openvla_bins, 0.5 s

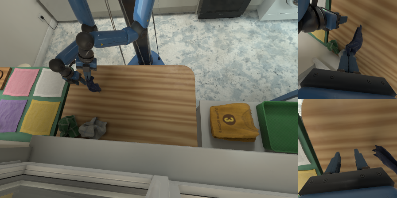R -481 -115 948, 12 31 94, 99 -5 -11, 43. L -349 -127 762, -30 59 75, 93 2 36, 6. Base. Camera 1028, -12 -32 -94

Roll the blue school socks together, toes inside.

128 128 128 128 128 128 117 147 139 146 135 135 131 13 128 128 128
